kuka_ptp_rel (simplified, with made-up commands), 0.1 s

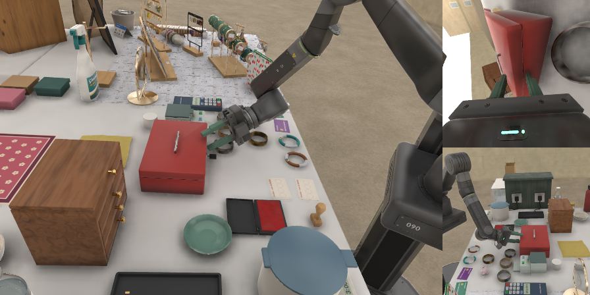R joints 101 69 75 97 57 -42, 133 -620 833, 74 -56 -37, -20 35 -92, 42. Torso joints 492. Camera 779 -267 1347, -73 -35 -59, -48 87 8

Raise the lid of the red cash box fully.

PTP_REL {A1 -0.18, A2 -0.45, A3 -0.15, A4 -0.29, A5 -0.19, A6 0.78}
